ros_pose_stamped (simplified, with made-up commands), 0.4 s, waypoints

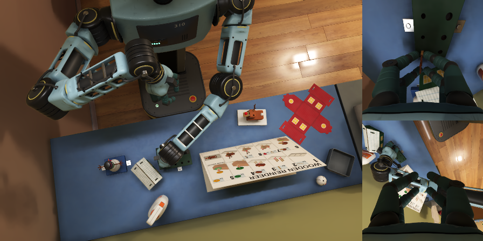R 328 -39 1117, 12 23 -97, -87 50 1, 15, tips 18 -15 131, 19 16 131, -19 16 131, -19 -15 131. L 508 -114 771, 1 -19 -98, 100 1 0, 6, tips 19 9 131, 19 -14 131, -19 -7 131, -19 9 131. Base. Camera 557 -49 1869, -18 4 -98, 19 98 0
right_pose: {position: {x: 0.3277, y: -0.0388, z: 1.1166}, orientation: {x: -0.494, y: 0.860, z: 0.070, w: 0.109}}
right_gripper: {position: 0.0151}
right_thumb: {thumb_x: 0.0184, thumb_y: -0.0154, thumb_z: 0.1309}
right_index: {index_x: 0.0186, index_y: 0.0158, index_z: 0.1307}
right_middle: {middle_x: -0.0186, middle_y: 0.0155, middle_z: 0.1312}
right_ring: {ring_x: -0.0186, ring_y: -0.0154, ring_z: 0.1310}
left_pose: {position: {x: 0.5082, y: -0.1136, z: 0.7706}, orientation: {x: 0.701, y: 0.707, z: -0.067, w: 0.071}}
left_gripper: {position: 0.0064}
left_thumb: {thumb_x: 0.0186, thumb_y: 0.0086, thumb_z: 0.1308}
left_index: {index_x: 0.0186, index_y: -0.0140, index_z: 0.1311}
left_middle: {middle_x: -0.0186, middle_y: -0.0071, middle_z: 0.1310}
left_ring: {ring_x: -0.0186, ring_y: 0.0091, ring_z: 0.1307}
base: {forward: 0.0000, left: 0.0000, turn_left: 0.000}

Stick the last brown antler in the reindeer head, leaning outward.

right_thumb: {thumb_x: 0.0183, thumb_y: -0.0151, thumb_z: 0.1309}
right_index: {index_x: 0.0186, index_y: 0.0154, index_z: 0.1309}
right_middle: {middle_x: -0.0186, middle_y: 0.0149, middle_z: 0.1307}
right_ring: {ring_x: -0.0186, ring_y: -0.0150, ring_z: 0.1310}
left_pose: {position: {x: 0.5077, y: -0.1140, z: 0.7692}, orientation: {x: 0.700, y: 0.707, z: -0.073, w: 0.069}}
left_gripper: {position: 0.0000}
left_thumb: {thumb_x: 0.0185, thumb_y: 0.0010, thumb_z: 0.1273}
left_index: {index_x: 0.0186, index_y: -0.0037, index_z: 0.1268}
left_middle: {middle_x: -0.0186, middle_y: 0.0047, middle_z: 0.1256}
left_ring: {ring_x: -0.0186, ring_y: -0.0022, ring_z: 0.1263}
